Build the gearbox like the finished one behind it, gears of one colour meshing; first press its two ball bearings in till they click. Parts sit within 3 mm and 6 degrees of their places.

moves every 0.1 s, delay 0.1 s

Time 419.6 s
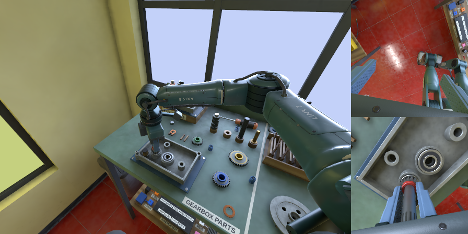C538 R482609346500600500536500407023e555542332 L389556267500600500594500534110e369529200 E480538

hold
R500500500
R500493500
R500480500
R500465500
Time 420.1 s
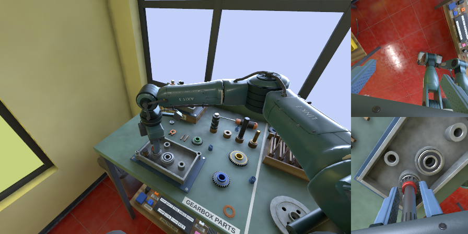C538 R482609346500600500536500407034e555542332 L389556267500600500594500534110e369529200 E480538

R500452500
R509450501500502500493
R522458502499506500500
R537474505499510500500e536485494
R549489507500512500500
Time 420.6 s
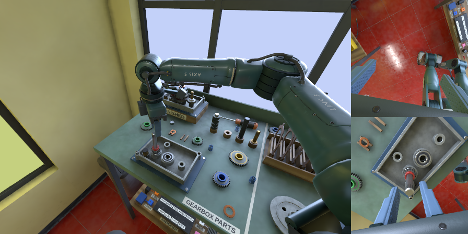C538 R486587346500600500533500405034e560532331 L389557267500600500594500534110e370529200 E480538

R555498508500514500500
R557501507500515500500
R557502508500515500500
R556502508499515499500
R556501508499515499500
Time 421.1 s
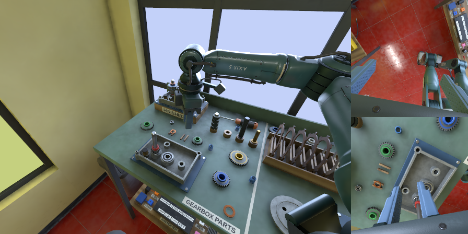C538 R514584350499600501508501400027e585531324 L389556267500600500594500534110e369528200 E480538

R556501508500515500500
R556501508500514500500
R556501507500514500500e532501473
R556501508500515500500
R556501508500515500500
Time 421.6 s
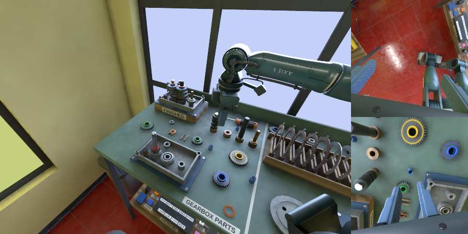C538 R544584354500600500481500402027e606534310 L389556267500600500594500534110e369529200 E480538

R556501508500515499500
R556501508500514499500
R553506508500514500500
R549515507500513500500
R537522505500510500500
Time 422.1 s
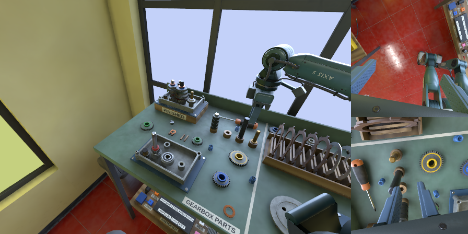C538 R574586358500600500455500411027e617537297 L389556267500600500594500534110e369529200 E480538

R518526503
R505520501
R500510500500500499500
hold
hold
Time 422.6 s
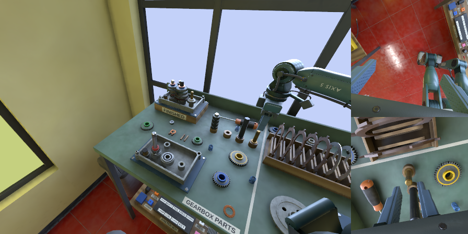C538 R584595359500600500447500415027e620539293 L389556267500600500594500534110e369529200 E480538

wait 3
R500499501
hold
hold
R499500500
hold
R500502500
